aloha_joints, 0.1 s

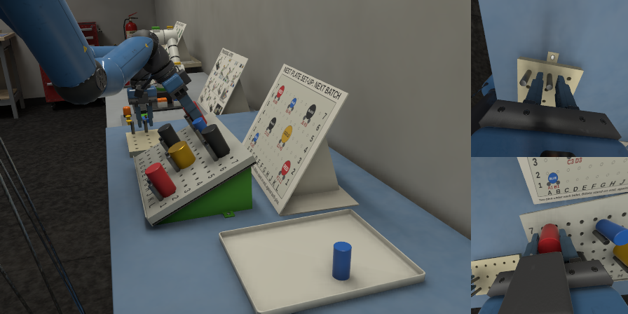R joints -42 26 76 -27 -86 60, 569 84 160, 49 -18 -86, -34 -94 0, 40. L joints 24 33 51 0 -84 -134, 573 430 54, 0 0 -100, 94 -34 0, 27. Torso joints 773. Base. Camera -27 -945 474, 54 76 -36, 81 -59 -4
[0.411, 0.571, 0.884, 0.002, -1.460, -2.330, 0.29, -0.727, 0.447, 1.321, -0.475, -1.497, 1.050, 0.42, 0.773, 0.000, 0.000, 0.000]

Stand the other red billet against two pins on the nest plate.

[0.409, 0.573, 0.853, 0.001, -1.425, -2.328, 0.29, -0.728, 0.447, 1.323, -0.468, -1.504, 1.047, 0.31, 0.773, 0.000, 0.000, 0.000]
